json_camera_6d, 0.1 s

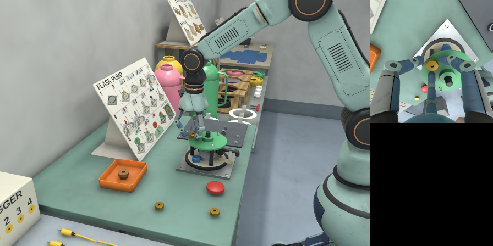R 26 34 1059, -2 91 41, 100 4 -5, 37, tips 0 -26 147, 23 13 147, -22 13 146. Base. Camera 568, 1 -91 -41
{"arm": {"position": [0.026, 0.034, 1.059], "rotation": [0.060, -0.411, 0.909, 0.998, 0.042, -0.048], "gripper": 0.037, "thumb": [0.000, -0.026, 0.147], "index": [0.023, 0.013, 0.147], "middle": [-0.022, 0.013, 0.146]}, "base": [0.000, 0.000, 0.000]}

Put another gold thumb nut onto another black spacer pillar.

{"arm": {"position": [0.026, 0.024, 1.054], "rotation": [0.061, -0.411, 0.909, 0.998, 0.042, -0.048], "gripper": 0.037, "thumb": [0.000, -0.027, 0.147], "index": [0.023, 0.013, 0.147], "middle": [-0.023, 0.014, 0.146]}, "base": [0.000, 0.000, 0.000]}
